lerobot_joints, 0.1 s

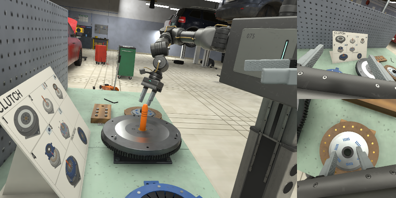R joints 97 79 -121 137 -51 -29 -63, 380 -393 91, 37 12 -92, 32 -95 0, 48. L joints 14 69 3 142 -37 -16 -84, 485 278 376, 79 -60 -15, -60 -80 2, 110. Torso joints 799. Base. Camera 789 509 406, -41 -86 -29, -91 39 12
{"right_j1.pos": 96.8, "right_j2.pos": 79.4, "right_j3.pos": -121.0, "right_j4.pos": 136.7, "right_j5.pos": -50.5, "right_j6.pos": -28.9, "right_j7.pos": -62.7, "right_grip.pos": 44, "left_j1.pos": 14.3, "left_j2.pos": 69.5, "left_j3.pos": 3.5, "left_j4.pos": 142.4, "left_j5.pos": -36.7, "left_j6.pos": -16.1, "left_j7.pos": -84.4, "left_grip.pos": 100, "t1.pos": 798.7, "forward.pos": 0.0, "left.pos": 0.0, "turn_left.pos": 0.0}

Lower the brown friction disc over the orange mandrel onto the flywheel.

{"right_j1.pos": 91.9, "right_j2.pos": 78.6, "right_j3.pos": -122.0, "right_j4.pos": 134.2, "right_j5.pos": -44.4, "right_j6.pos": -31.2, "right_j7.pos": -67.4, "right_grip.pos": 44, "left_j1.pos": 14.3, "left_j2.pos": 69.5, "left_j3.pos": 3.5, "left_j4.pos": 142.5, "left_j5.pos": -36.7, "left_j6.pos": -16.1, "left_j7.pos": -84.4, "left_grip.pos": 100, "t1.pos": 798.6, "forward.pos": -0.1, "left.pos": 0.0, "turn_left.pos": 0.0}
